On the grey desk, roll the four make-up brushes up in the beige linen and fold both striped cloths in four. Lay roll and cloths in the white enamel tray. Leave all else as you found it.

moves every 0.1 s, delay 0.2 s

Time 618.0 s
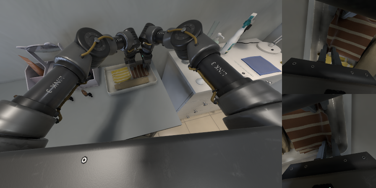C558 R500634401489598519471479593017e537547335 L476634393499598522530522407017e452548322 E495558

R500499503501500500500 L499500502
R498499504502500500500 L499499503501499501500
R498498504 L499498504502499501500
R499498504502500501493 L499498504502500501494
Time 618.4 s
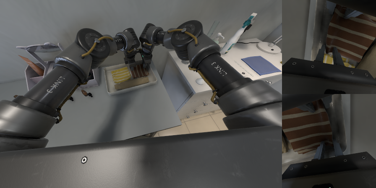C558 R500634402488597520472478593026e537548335 L476634394499597523530522407025e452548322 E495558

R499498504 L498497505502500500500
R499497504502500501500 L499497504
R498494502 L499494503501500500500e500499500
R500489501 L500490501501500501500e499495500
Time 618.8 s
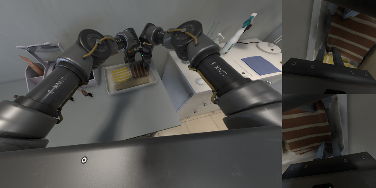C558 R499633404488597522472475593019e537548335 L475633396497597525531525408021e453549322 E495558

R500486500501500500500 L500486500e497493502
R500486500501500500505 L500486499501500500504e495492501
R500486500 L500485500501500500500e497491501
R500486499500500500510 L500487498501500500509
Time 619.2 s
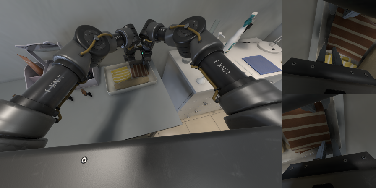C558 R499628404487596524472473592019e539544335 L475628397497596527531526408019e452545322 E495558

R502485493499500500500 L502486493499500500500
R504481488498500499505 L503481488497500499505
R505479484497500499500 L505479484496500499500
R505478483496500499505 L505479483496500499506
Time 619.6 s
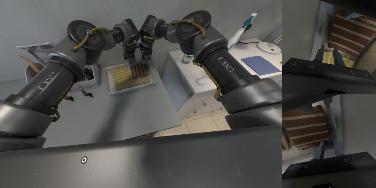C558 R499624403487596524472473592029e541540335 L475624396497596527531527409029e450543323 E495558

R505479483496500499500 L505479483496501499500
R505480483496500499505 L505479483496501499505
R506480484496500498500 L505480483496500499500
R505479483495499498506 L506479483496500499505
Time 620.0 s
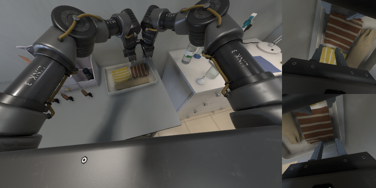C558 R501615397488597520472478593040e546532335 L477615389498597522530522407040e446535323 E495558

R504479483495499499500 L505480483496500499500
R505481485496500499500 L504481485496500499500
R504488490 L503488491497500499500
L501495496
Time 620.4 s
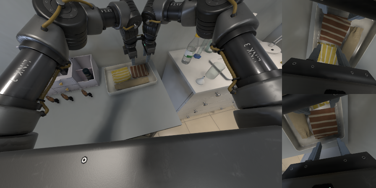C558 R503607390490599514471484594051e549525334 L480607383500598517531517406050e444528322 E495558

hold
hold
hold
R498509506501500501487 L499509506501500500488
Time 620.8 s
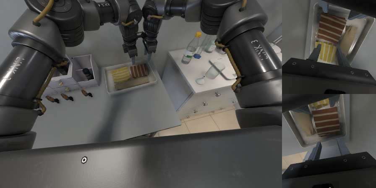C558 R504604388491599512471486595051e550523333 L480604380501599515531514406050e443525321 E495558

R496518512502500501474 L497518513502500501475
R495525517503500501500 L495524517503500501500
R495524518503500501463 L495524518503500501466
R496523516503500501500 L495523517504500501500
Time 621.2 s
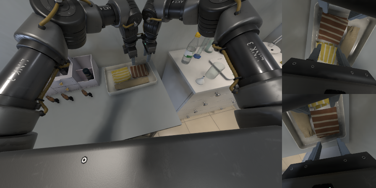C558 R503607390490599513471485594050e549526334 L480607383500599516531515406047e444528322 E495558

R495522515503500501479 L496523516504500501482e508517501
R496523516503500501500 L495522516e510515500
R495523516503500501500 L496522515503500501500e510516500
R496519512 L497518512e508514500
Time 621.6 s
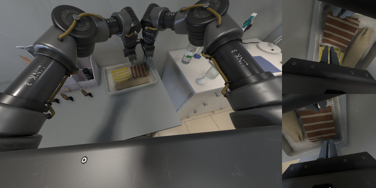C558 R501617397489598517471481594000e544534335 L478617389499598521530520407000e448536323 E495558

R498515507502500500500 L498515507
R499511504 L499512504501500500500
R499512503 L499512503
R498512504501500500500 L499512504501500500500
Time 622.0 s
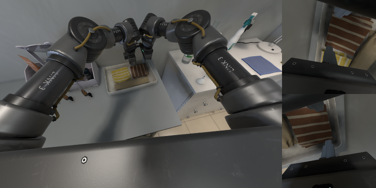C558 R500625401488597519471478593000e539542335 L476625394498597523530522407000e452542322 E495558

R498512504 L499511505
R500510503501500501500 L499510503501499500500
R500507501 L500508501e500502500
R500506500 L499506501
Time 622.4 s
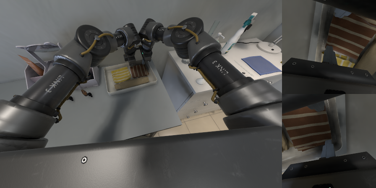C558 R499630403488597521471477593000e536546334 L476629396498597524530523408000e454547322 E495558

R499506500 L500505500
R500506501 L500506500
R500505502 L500506501
R500506501 L499506501
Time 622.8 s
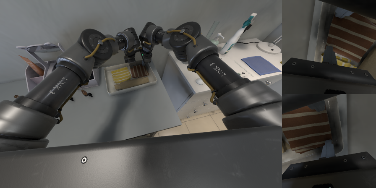C558 R499633403487597521471476593000e536549335 L476633396498597524531524408000e454549322 E495558

R499506500 L500505501
L500503500
hold
hold
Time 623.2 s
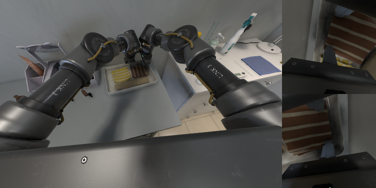C558 R499635404487597521471476593000e535551334 L475635397498597524531524408000e455551322 E495558

hold
R500497499 L500495500
R500491499 L500490500
R500487500 L500487500
R500486500 L500486500
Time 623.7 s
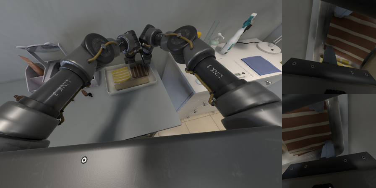C558 R499635404487597521471476593000e535551334 L476635396498597524531524408000e455551322 E495558

R500486500 L499486500
R501486499500500499512 L500486499500500500512
R502483493499500499500 L501483494499500500500
R503479487498500499524 L503480487498500500523
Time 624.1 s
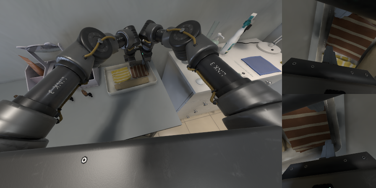C558 R499630404487597521471476593000e536547334 L476630397498597525531524408000e454547322 E495558

R505476484497500500500e518471501 L505476484497501499500
R505476483497500499525e516473500 L506476483497501499512e488481500
R506476483497500499500 L505476483497500499500
R504477484497500499511 L504478484497500499512
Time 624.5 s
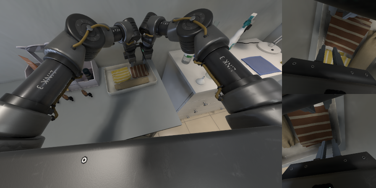C558 R500622400488597519471478593024e541539335 L477622393498597523531522407024e450538322 E495558

R505478484497500499500 L504478484497500499500
R505478484497500499512 L504477483496500499511
R505477484497500499500 L505477483
R505478484497500499500 L505479484497500499500
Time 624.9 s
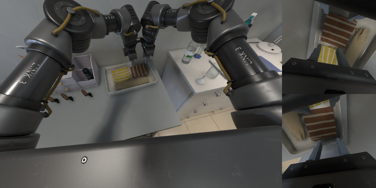C558 R502612393490598515471482594048e547529334 L479612386500598519531518407048e446530322 E495558

R503485490 L503486490
hold
R500501500499500500500 L500500500
hold
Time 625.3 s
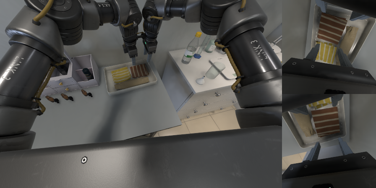C558 R504604388491599513471485594060e551523333 L480604380501599516531515406059e443524321 E495558

hold
R501493488499500500507 L495494487499500500507
R501488478499500499513 L490488474499500500513
R502484472 L486484467499500500500
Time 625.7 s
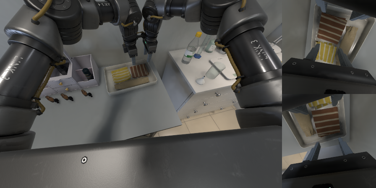C558 R504604388491599512471486595060e550523333 L480604380501599515531514406059e443524321 E495558

R502485471499499499506 L486485467499500500510e468478494
R505487472 L486487467498500501500e472480493
R505488473499500499506 L487488466498500501506e474479491
R505489472499500499500 L486490466498500500500e474482491
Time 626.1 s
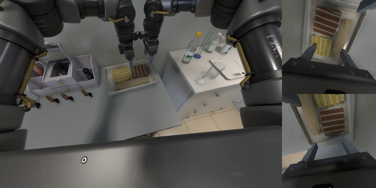C558 R505599378492599511470487595079e558518332 L476599369501599514531513406079e431517320 E495558

R505490471498500499504e513486494 L484490465498500500504
R505491471e512483492 L484491464
R506492471499500499505e510482491 L484492464498500501505e478482487
R507493471499500499500e511485492 L484493464498500501500e480481486
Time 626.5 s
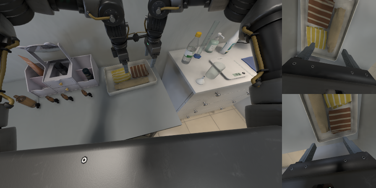C558 R507595367493599510470489595089e564513330 L470595355500599512531511406089e419509316 E495558

R509493471499500499504 L484493464498500501504e480484487
R509493471499500499500 L484493463
R509494471499500499504 L483494463498500500504
R510494471499500499500 L483494463
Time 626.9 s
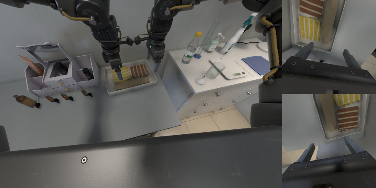C558 R510591355494599509470490595098e569506327 L464591341499599511531510405098e410502311 E495558

R511495471499500499504 L483495462498500501504
R512495471499500499500 L482495461
R512496471499500499504 L482496461498500501504e481490486
R513497471499500498500 L481497461
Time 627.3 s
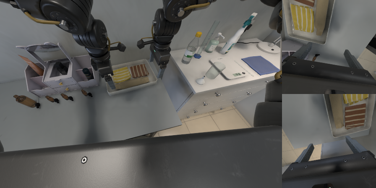C558 R514589343496600508470491595106e575503324 L457589325499600509531509405106e401499306 E495558

R512498472 L482498463498500501500
R508499482 L488499476
hold
hold
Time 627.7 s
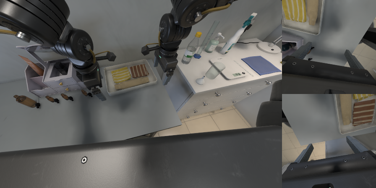C558 R519588332498600507470492595110e580501322 L450588310498600508530508405110e394496300 E495558

R500501501 L501500501
hold
hold
R500499499
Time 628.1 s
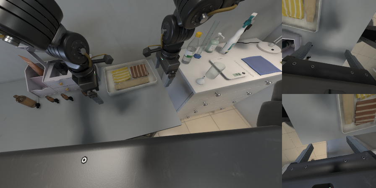C558 R520588330498600507470493595110e580501322 L448588307498600507531507405110e392496299 E495558

hold
hold
hold
hold
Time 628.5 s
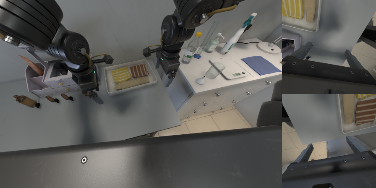C558 R520588330498600507470493595110e580501322 L448588307498600507530507405110e393496299 E495558

hold
hold
hold
hold
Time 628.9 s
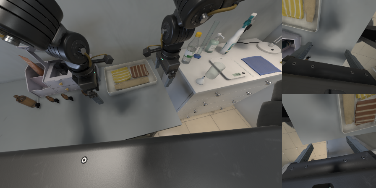C558 R520588330498600507470493595110e580501322 L448588307498600507530507405110e393496299 E495558

hold
hold
hold
hold
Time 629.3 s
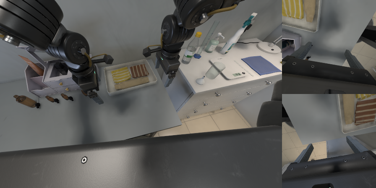C558 R520588330498600507470493595110e580501322 L448588307498600507530507405110e393496299 E495558

done
